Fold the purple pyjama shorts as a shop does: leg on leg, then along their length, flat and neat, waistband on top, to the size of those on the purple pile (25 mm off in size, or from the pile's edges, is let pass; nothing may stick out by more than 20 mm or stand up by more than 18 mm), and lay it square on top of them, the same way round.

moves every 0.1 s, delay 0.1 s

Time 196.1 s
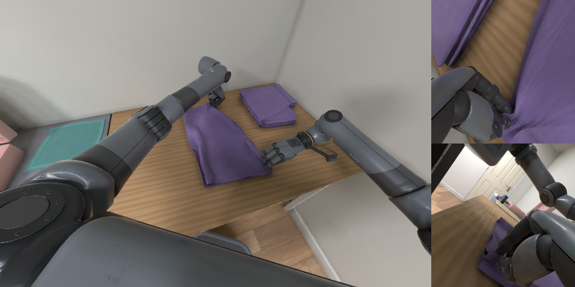C552 R551621319453587485417450474000t517546620i524557625m506556624r487552622e615580252 L494622413454587518412460473000t515457621i524443625m506443624r487450621e453570322 E514552

hold
Ri498477490 L500499500t507469483
R500501500t503517491i499483493m500493496r500501500 L500498500t505478490i499518492m500508496r500498500
Rt501497500i500498498m500503499r499508500 L500497500t502499499i500503498m500498499r499489500
Rt500480503i501511500m500513500r498517500 L500497500t502517502i501489499m500488500r498483501
Rt500477504i501513500m500513500 Lt502520502i501487499m500488500r499487500
Rt500479503i501512501m500511501r499509499 Lt501520502i501487500m500489500r499491499
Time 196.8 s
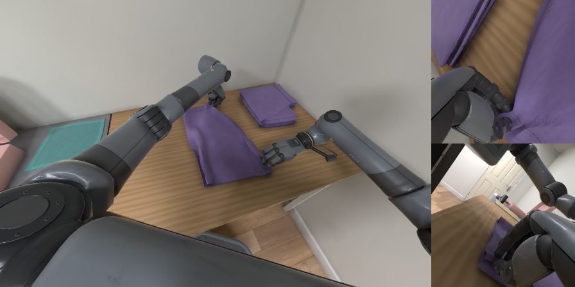C552 R551622319453587485417451474010t517536622i525562624m506563624r486563622e615580252 L494621413454587518413460473010t517464622i525438624m506436624r486438622e453570322 E514552

R500500500t500492501i500504500m500503500r500503499 Lt500508500i500495500m500496500r500495499
Rt500499500 Lt499501500m500500501
Rt500502500m500499500 Li500501500m500501500
Lm500501500
hold
R503500501 L503500501
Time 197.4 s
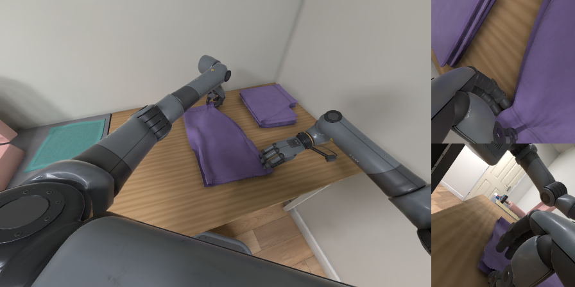C552 R551622319453587485417451474028t517524624i526569625m506569624r485569621e615580252 L494621413454587518413460473028t516476623i526431624m506431624r485431621e453570322 E514552

R511501503 L511501503
R518501505 L518501505
R520501506 L521501506
R517498505 L517498504
R511491503500501497500 L510490500501500498500
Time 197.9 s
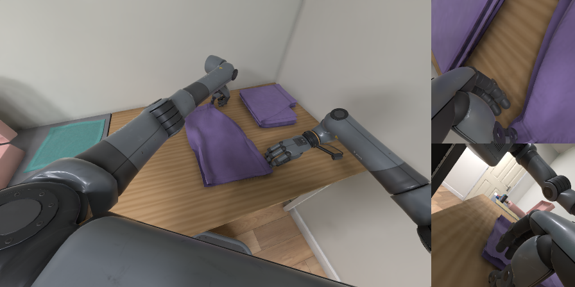C552 R558622321452587485417450474027t517525624i526569625m506569624r485569621e615580253 L501622415454587518413459473028t516476623i526431624m506431624r485431621e464565322 E514552

R505485501500502495500 L505485496502500496500
R502482501501502494500 L501483495502500495500
R500482503500504493500 L500484492501498494500
R495485508499508492500 L497484485501493492500
R489486511498511492500e505487500 L492484478501490491500
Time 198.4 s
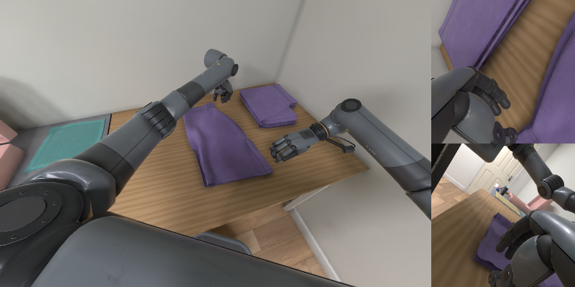C552 R561614323461591488411459479028t517525624i526569625m506569624r485569621e618575252 L504614412461590519410468470028t516476623i526431624m506431624r485431621e457567323 E514552

R486486512498513491500e505486501 L489484476501489490500
R485486512499513491500e504487502 L489484476501488489500
R486486513499513491500 L490484476501488489500
R489489511499511493500 L492487480501490491500
R494494506499506496500 L496493489
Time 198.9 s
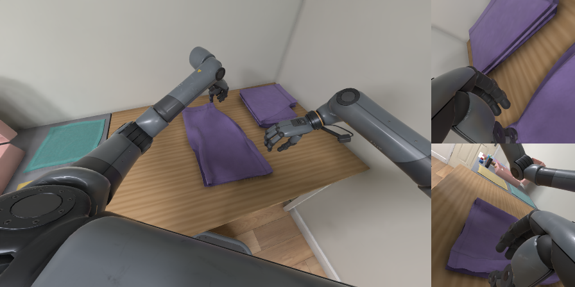C552 R554607330475597493403475502028t517525624i526569625m506569624r485569621e620568254 L499605399476596516414487450028t516476623i526431624m506431624r485431621e437581317 E514552

R499498501500502499500
R501500500
L501500500
hold
hold
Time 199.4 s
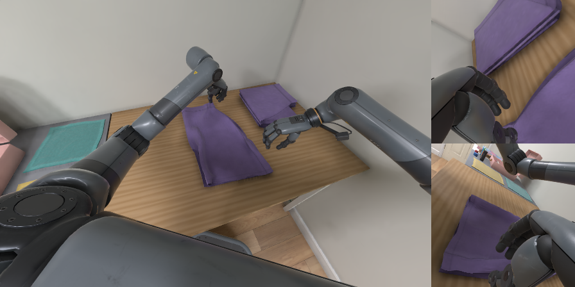C552 R553606331477597493403477506028t517525624i526569625m506569624r485569621e620566254 L498604398478596515416489448028t516476623i526431624m506431624r485431621e434583315 E514552

R499501499
L500500500500499500500
hold
L500500500500500500500
hold
R500500501t500498500i500501500m500502500r500502500 L500500499t500501500i500499500m500499500r500499500
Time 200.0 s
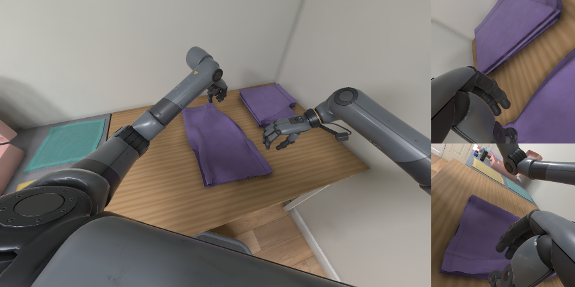C552 R553606331477597493403477506028t517525624i526569625m506569624r485569621e620567254 L498604398478596515416489447028t516476623i526431624m506431624r485431621e435583315 E514552

R497500505500504499500t500497500i500502500m500503500r500503500 L496500492500495498500
R492501510500508498500t500498500m500502500r500502500 L490500483501489497500t500502500i500498500m500498500r500498500
R488501513500510497500t500496500i500504500m500504500r500504500 L487501478501486496500r500498500
R487501514500511497500t500499500i500501500m500501500r500501500 L486501478500485495500t500502500i500498500m500498500r500498500
R489502514500512497500t500495500i500505500m500505500r500505500 L487501478500485496500t500502500m500498500r500498500
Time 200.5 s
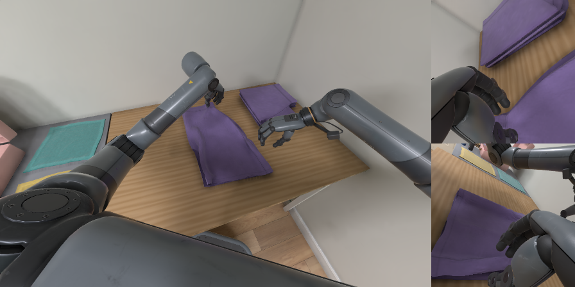C552 R549607336480598495403481517035t517521624i526572625m506573625r485573621e619567256 L494604390480597513425493434032t516477623i526429624m506429625r485429621e430588311 E514552

R489502514500512497500t500498500i500501500m500501500r500501500 L488501478501486496500i500498500e484512484
R489502514500511497500t500494500i501506500m500506500r499506500 L487501477501486496500t501503500i500498500m500498500r500498500e485512483
R488501514501511497500t500499500i500501500m500501500r500501500 L486501478500485496500
R488501514501511497500t500494500i501506500m500506500r499506500 L487502478500485496500t500503500i500498500m500498500r500498500
R489502514500511497500t500499500i500501500m500501500r500501500 L488501478500486496500r500498500
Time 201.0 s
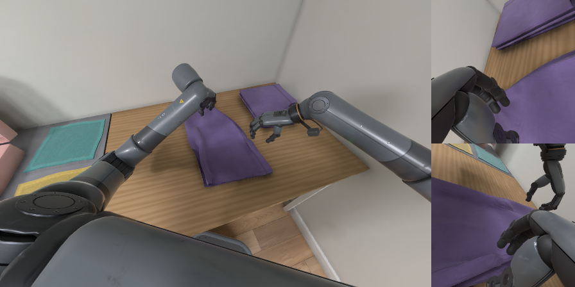C552 R543608344485599499408486538044t517517624i526577625m506578625r485577621e618566260 L487604378486599509446500416038t517481623i526426624m506426625r485426621e422596301 E514552

R489502514500511497500t500494500i501506500m500506500r499506500 L488501477500486496500t500502500i500497500m500497500r500497500
R488502514500511497500t500499500i500501500m500501500r500501500 L487501477500485496500i500498500m500498500r500498500
R488501514501511497500t500493500i501506500m500506500r499506500 L487501478501485496500t500503500i500497500m500497500r500498500
R489502514500511497500t500494500i501505500m500505500r500505500 L487501478501486496500t500502500
R493501509500507498500 L492501485500491498500m500499500r500499500
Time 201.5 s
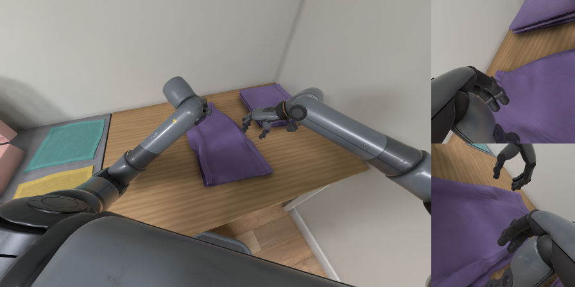C552 R537609352491600501418492556056t517511624i527583625m506584625r484584621e614566265 L480605366492599508472505404044t517484623i526423624m506422625r485423621e418603291 E514552

R497500503 L497501495r500499500
Ri500501500r500501500
hold
hold
hold
Le495496502
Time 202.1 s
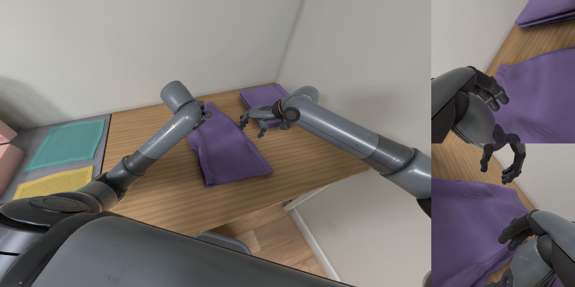C552 R536610353492600501420493560063t516507624i527587625m506587625r484587621e613566267 L479605363492599507477505403046t517484623i526422624m506422625r485422621e417605288 E514552

Le483485506
Le474476510
R500500500 Le472471511
Le474469511
Le476467510
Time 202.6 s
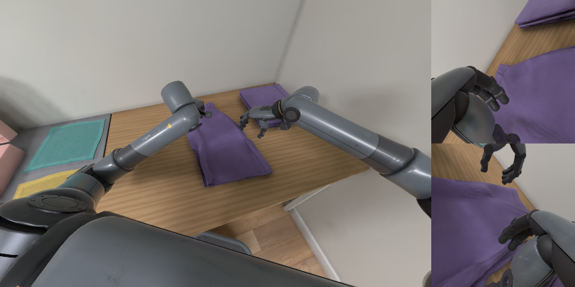C552 R536610353492600501420493559063t516507624i527587625m506587625r484587621e613566267 L479605363492599507477505403046t517484623i526422624m506422625r485422621e408596291 E514552

Le478465509
Le481464508
Le485469506
hold
L500499500
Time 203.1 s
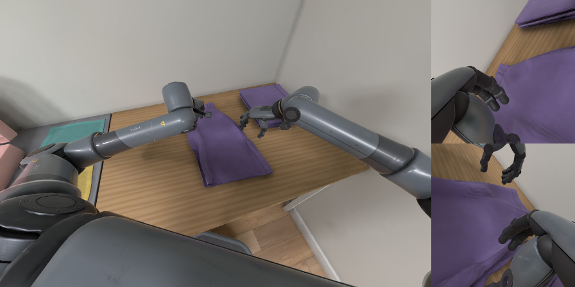C552 R536610353492600501420493559063t516507624i527587625m506587625r484587621e613566267 L479605363492599507477505403046t517484623i526422624m506422625r485422621e397578296 E514552

hold
hold
R499502504500504500500t500499500i500501500m500502500r500501500 L498503494500493499500t500501500
R497505508499507501500t500498500i500502500m500503500r500502500 L497507489499487498500m500499500r500499500
R496506509499508501500i500502500m500502500r500502500 L497508487499485497500
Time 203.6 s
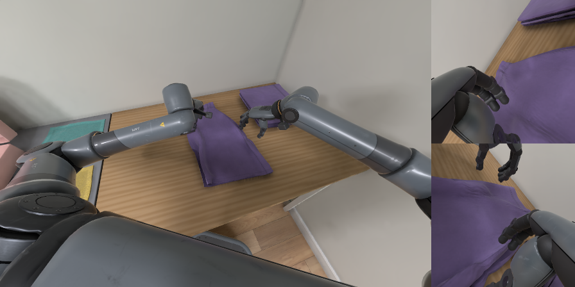C552 R536610354492600501422493563064t516506624i527587625m506588625r484587621e612567268 L478606361493600506484505401046t517484623i526422624m506422625r485422621e397578296 E514552

R497505509499508501500t500497500i500503500m500502500r500503500e496501505 L498508487499485497500t500501500i500499500r500499500e502507498
R497505509499508501500r500502500e496501505 L498508487499486498500
R497505509499508502500t500497500i500502500m500502500r500502500e495503505 L497508487500486498500t500501500m500499500r500499500
R497505509498508502500 L497508486499485498500
R497506509498508501500t501498500i500502500m500502500r500502500 L497508487499485498500t500501500i500499500r500499500
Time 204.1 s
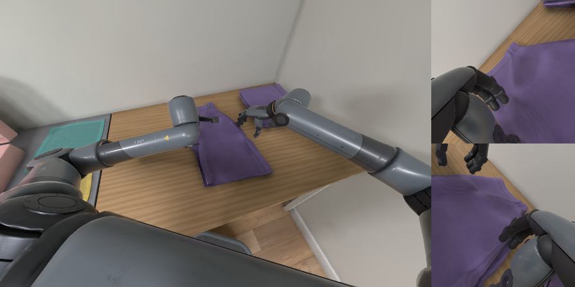C552 R534613359490599500433493574071t516503624i528590625m506590625r483591621e610568270 L477610354497600504512504401048t517486623i526421624m506421625r485421621e399582294 E514552

R497506509499508501500m500502500 L497508487499486498500
R497505509499507501500t500499500 L497508488499487498500
L499504492500492499500
R499500502500501500500 L500501497
hold
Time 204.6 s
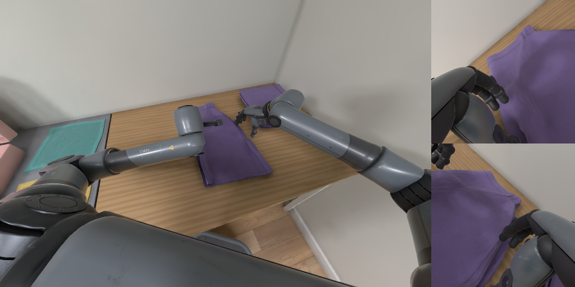C552 R532616363488599498441494581074t517501624i528592625m506592625r483592621e607571273 L476614348499600502533502405049t517486623i527420624m506420625r484420621e402588293 E514552

L500500500499500500500
hold
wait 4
R501500500
hold
hold
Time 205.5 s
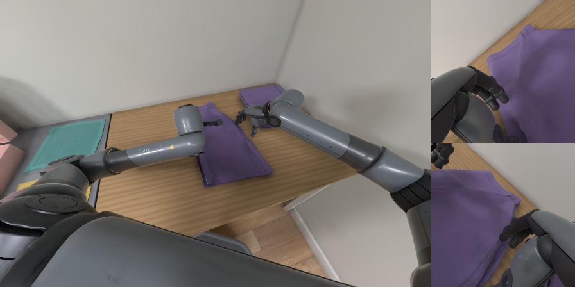C552 R532616363488599498441494581074t517501624i528592625m506592625r483592621e607571273 L476614348499600501533502405049t517486623i527420624m506420625r484420621e402588293 E514552

hold
R500508500500502500500 L495513500500502500500t500499500i500501500m500501500r500501500
R500517500499503499500 L491525500500503500500
R499519500 L493524500
R499515500500501500500r500499500 L498518500
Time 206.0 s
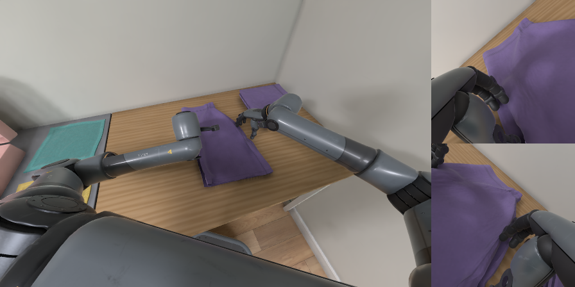C552 R533620363489599498444496582074t517501624i528592625m506592625r483592621e606572273 L474620348499600501530501405048t517486623i526421624m506421625r485421621e399588290 E514552

R499511499500503500500t500504500i500498500m500499500r501494500 L500511500
R498506499499505500500t500501500i500499500r500499500 L501506500
R497504499499504500500t500504500i500497500m500498500r500496500 L500504500
R499505500t501508500i500495500m500496500r500497500 L500504500
R500504500m500497500 Li500500501
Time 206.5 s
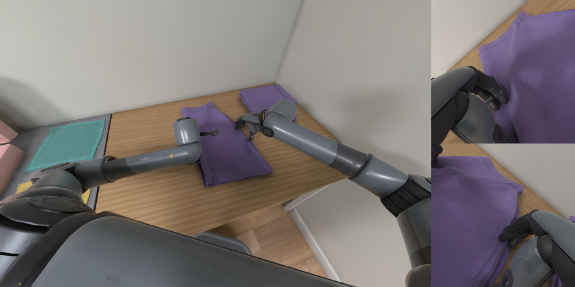C552 R532625363489599498448496586071t516503624i527590625m506591625r484588621e605575272 L474625349500600502530502405047t516485623i526421624m506421625r485421621e399589288 E514552

Rt501506500m500497500r500497500 Lt501500501
Ri500498500m500497500r500496500
Rt500503500r500496500
Lt501500500i500501500r500502500
R499504502t500502500r500500501 L499503501500500500500t501495499i500504499m500502499r501507500
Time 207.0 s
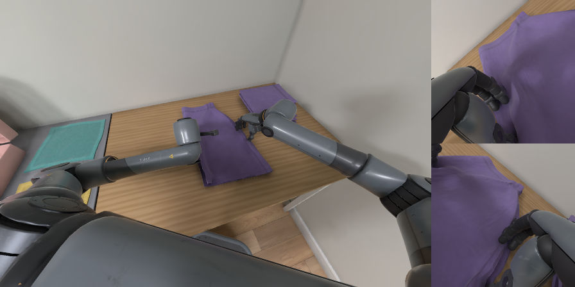C552 R532625363489599497448497586064t517506623i527586625m506587625r484583621e605576273 L474624349500600502530502405046t516485624i526421625m506421625r485421621e399589288 E514552

R498504503501500500500t500501500r500502500 L499503502501500500500t501490498i500506499m500503499
R498503504t500506500i500498500m500499500r500498500 Lt502482497i499510498m500505499
R498503504t501513500i500495500m500497500 L499503502t502476495i499514498m500507499r500502500
R499503503t501523498i499489499m500494499 L499502503500500501500t502477494i499514497m500508499r500503500
R499504503t502533495i499483498m500490499r500498500 Lt501486496i499511498m500508499r500505500
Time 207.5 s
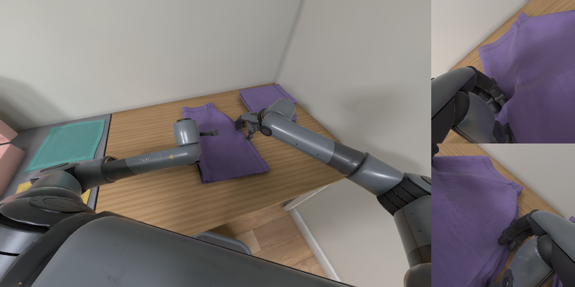C552 R531625365489599498448497586057t517510623i527582625m506584625r484581621e604576274 L473625349500600503530503405019t518466621i525432623m506428623r485428621e398589288 E514552

R499503503501500501500t502532493i499482497m500488498r500495500 L500501502t500497500i500506499m500505500r501507500
R499502502t501517496i499488498m500490499r501491500 L499501502t500502501i500503500
R499502502t500502501i500494500m500492500r501489500 L499501502t500505502i500500501m500500501r500502500
R498501503501500500500t499494503i500498501r501491500 L499501502t499509503i500497501m500499501r500498500
Rt499491503i500502501m500499501r500497500 L499501502501500500500t499512503i500495501m500498501r500496500
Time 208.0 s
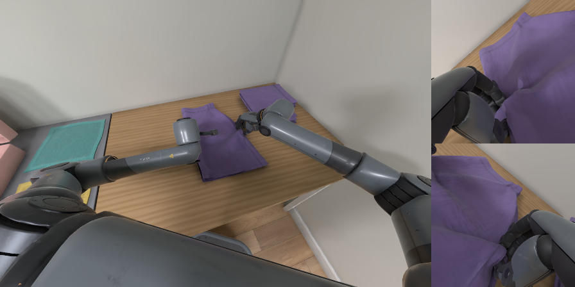C552 R530625366488599499449495586012t518539619i525565623m506570623r485570621e603576274 L473625350499600503530503405012t518464621i525437623m506433623r486435621e398589288 E514552

R499501503t499488503i501506501m500502501r500502500 L500502502i500496502m500500501r500498500
R499501503t499485503i501509502m500504501r500505500 L500502502t500507502i500497502
R498502503501500501500t499490502i500505502m500501501r500502500 L499502502t500503501i500499501m500502500r500502500
Rt499491501i500503501 L499502502t500497500i500501500m500501500r501506500
R499503502t499493501 L499503502t501489497i500505498m500503499r501506500
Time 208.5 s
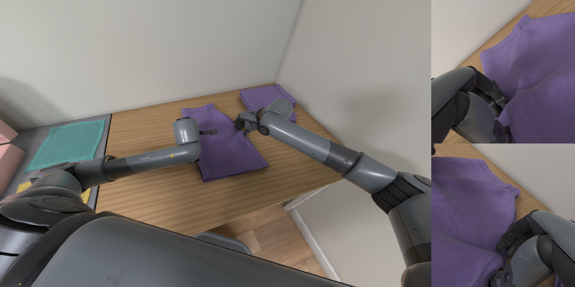C552 R529625367487599500449493586029t517526623i526571625m506571625r485572621e602577275 L473625351499600504530504405022t517473623i525434625m506433624r486433621e398589288 E514552

Lt501485496i499507498m500503499
Rt499494501 Lt501490498i500505499r500502500
Lt501496500i500502500r500501500
Lt500500501i500501500r500502500
Lt500501500r500502500
Ri500499500 Lt500502500i500501500r500502500
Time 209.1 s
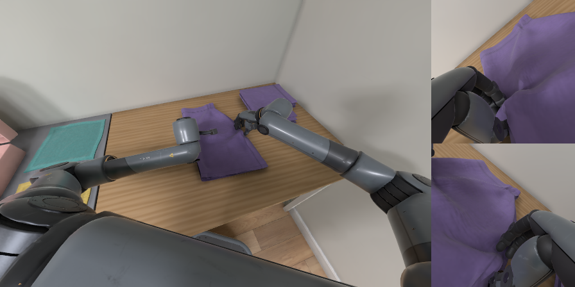C552 R529625368487599500449493586032t517523623i526571625m506571625r485571621e602577275 L473625352499600504530504405010t517464622i525438624m506436624r486440621e398589288 E514552

Rt500498501m500499500r500497500
R500504501501500500500t501507499i500495499m500497499r501493500 L500502501500500501500t500502501i500500501m500500501r500499500
R500504502t502519495i499489497m500494498 L499502502t500505502i500498501m500498501r500497500
R499504502501500501500t503533489i499482495m500490497 L499502502t500498500i500501500m500500501r500501500e498497502
R499503503t504534485i498481493m500489496r500497500 L499502503500500500500t501489497i500505498m500503499
R499501503502500501500t503524489i499485495m500491497r500497500 L499502502501500500500t502482494i499509497m500506498
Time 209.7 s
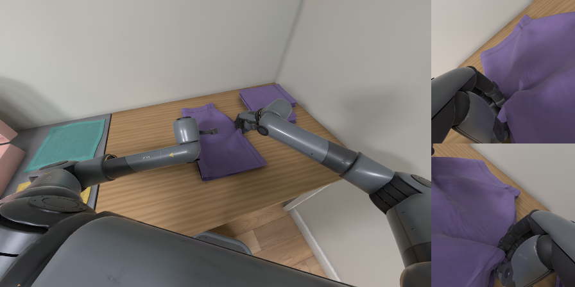C552 R528625368487599502449492585002t518542619i525560622m506563622r486564621e602577275 L473624352499600505530505405012t517467623i525439624m506436624r486440621e398588289 E514552

R499501503i499484494m500492498r500496500 L499502502t503477491i499513496m500507498
R498501503502500501500t503520490r500496500 L499502502501500501500t504476489i499514495m500507498r500501500
R498501503502500501500t503521489i498481493m500492498r500496500 L499501503t505471486i499518493m500508497
R499501502502501501500t503522489i498480493m500492498r500497500 Lt505470484i499518492m500509496r500502500
Rt503523488m500491497r500497500 L499502501500500500500t505471485r500502500
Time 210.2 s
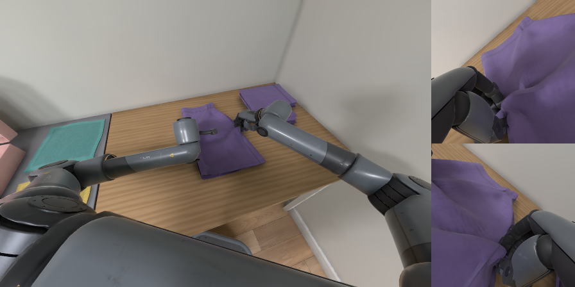C552 R528625370485599505449488585000t518544619i525561623m506559623r486559621e601578275 L472625353498600507530507405003t516460621i525441624m506439624r486442621e398588289 E514552

Rt503524488i498479492 Lt505473486i499518493r500502500
R499502501t503523489m500491497r500497500 Lt504475488i499517494m500509497
Rt503524488 Lt505473487i499518493r500501500
Rt503526487i498477491m500490496r500498500 Lt506469483i498520491m500511495r500501500
Rt504526486i498477490r500498500 Lt506468483i498521491m500511495r500502500
Rt504527485i498476490m500490495 Lm500512495
Rm500489495
Lt506468482
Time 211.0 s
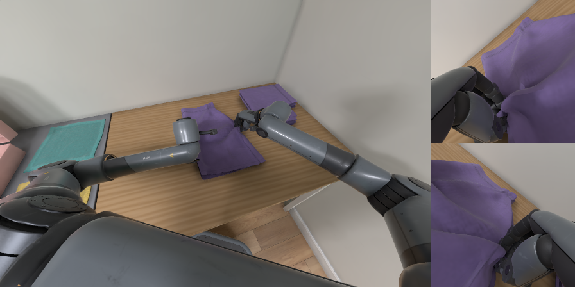C552 R528625370485599506450487585000t518543620i525561625m506557624r487553621e601579274 L472624353498600507529507405002t516460622i525442624m506440624r487446621e398588289 E514552

Lt506467482i498522490
Rt504528485r500499500
Ri498475489
hold
Rm500489495
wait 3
Rr500499500
R500500501 L500500501
R500498501 L500497500
R500495501 L500495500
R501493500 L500493500
R501492500500501500500t504528484 L500492500m500512495r500501500
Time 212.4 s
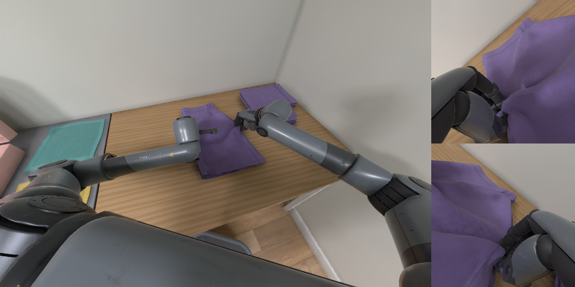C552 R528624370485599506450487586000t518544620i525561625m506557624r487552621e601578274 L472623353498600507529507405002t516459622i525441624m506440624r487446621e398588289 E514552

R500491500499503500500i498474489 L500492500499500500500
R500491500498505499500 L500492500
R501492500498506499500m500489495 L500491500498500499500
R501492500498506499500t504529484e500495503 L500491499
R501491501498506498500 L500492499499500500500
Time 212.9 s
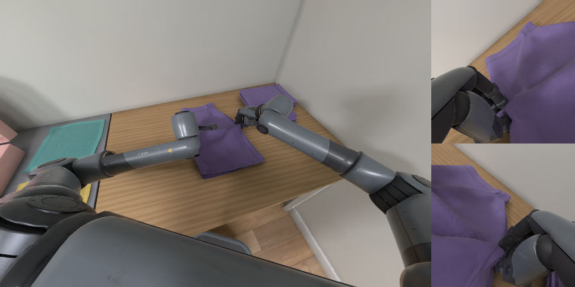C552 R528620370486599505455490589000t518543621i525561625m506556624r487551621e602577275 L472619353499600505530505405002t516459622i525441624m506440624r487447621e398587290 E514552

R501493500499505499500 L500494500499500500500
L500497500
Ri498474488
R500500500m500488494r500499500
hold
Rt503526486i498476490m500490495r500501500
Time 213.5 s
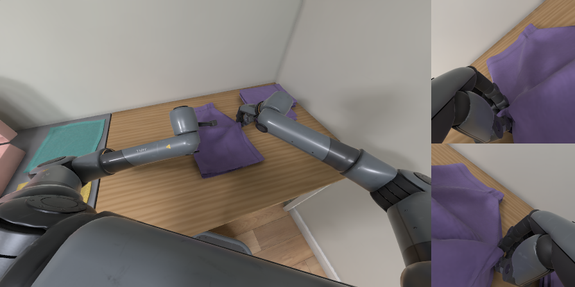C552 R529617370488599504461492592000t518543621i525561625m506556624r487551621e602576275 L472616353499600503530504405002t516459622i525441624m506440624r487447621e398586291 E514552

Rt501512495i499486495m500497498r499506500
Rt499494501i500498498m500504499r499508500
Rt499487503i500502499m500507500r499508499
Rt499486503m500506500r499508500
Rt499489502i500503500
Rt500497500
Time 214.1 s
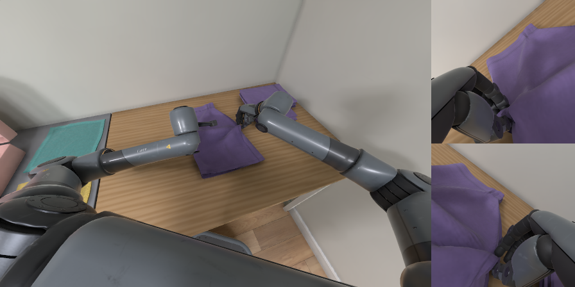C552 R529617370488599504461492592013t517533623i525562624m506562624r486560621e602576276 L472617353499600503530504405002t516459622i525441624m506440624r487447621e398586291 E514552

hold
Rt500497500i500505500m500505500r500505500
Rt500493500i501508500m500507500r499508500
hold
hold
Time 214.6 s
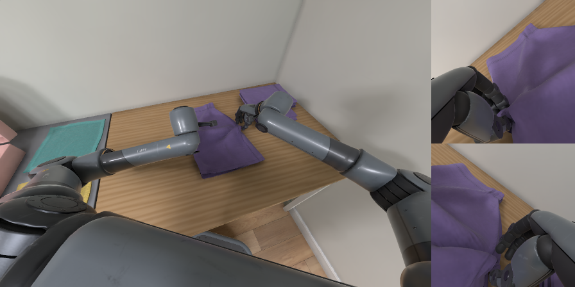C552 R528617370488599504461492592027t517525624i526569624m506569624r485569621e602576276 L472617353499600503530504405002t516459622i525441624m506440624r487447621e398586291 E514552

hold
Rm500501500
R500500500499500498500t500495500i500505500m500506500r500505500
R499500500498500496500t500491500i501509500m500509500r499509500
R499499500498500496500m500508500
hold
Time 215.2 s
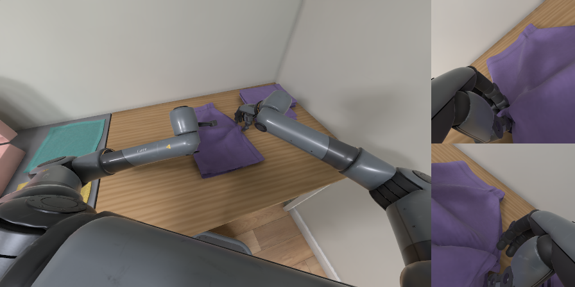C552 R528617370490600502461494592040t517519623i526575624m506576624r485576621e601575277 L472617353499600503530504405002t516459622i525441624m506440624r487447621e398586291 E514552

hold
hold
hold
R489500500t500495500i500505500m500505500r500505500
R480501500t500494500i501506500m500506500r499506500
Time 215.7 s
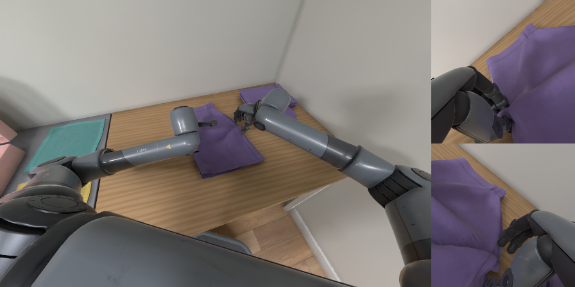C552 R528617370492600502461495592050t517514623i527580624m506580624r484580621e600574277 L472617353499600503530504405002t516459622i525441624m506440624r487447621e398586291 E514552

R484500500
Rt500497500
hold
hold
hold
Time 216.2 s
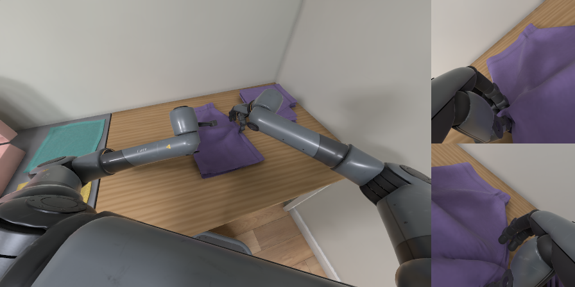C552 R523617370492600502461495592062t517508623i527586624m506586624r484586621e597575280 L472617353499600503530504405002t516459622i525441624m506440624r487447621e398586291 E514552

R501507502499497498500t500501500i500499500m500499500r500499500
R503513504499494496500m500500501r500498500
R502514503499496497500t500506500i500497500m500499500r501494500
R501513501t500503500m500498500r500498500
R501510500t500506500i500496500r500495500
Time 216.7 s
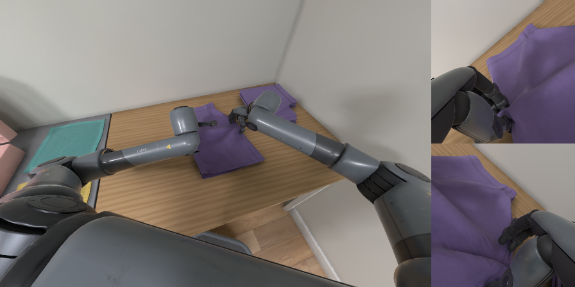C552 R524622371496600500456498590058t517511623i527584624m506585625r484582621e596575280 L472617352499600503530504405002t516459622i525441624m506440624r487447621e398586291 E514552

R500505499t501515499i499491500m500495499r500496500
R500502499t502528495i499484498m500491498r500495500
Rt503536490i498479497m500487498r500495500
Rt503528491i499482496m500487498r501493500
Rt501512496i499489498m500490499r501491500
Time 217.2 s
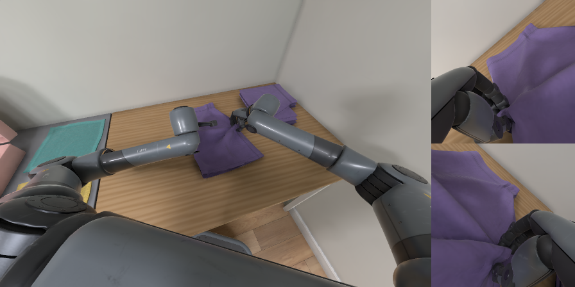C552 R524624371496600500456498590012t519541618i525566623m506574623r485576621e596577280 L472617353499600503530504405002t516459622i525441624m506440624r487447621e398586291 E514552

R500500500501500500500t500499502i500495500m500494501r501490500
Rt499495503i500496500m500497501r501492500
Rt499494503i500498500r501494500
Rt499495502i500498500m500498500r500496500
Rt500495502i500500501r500499500
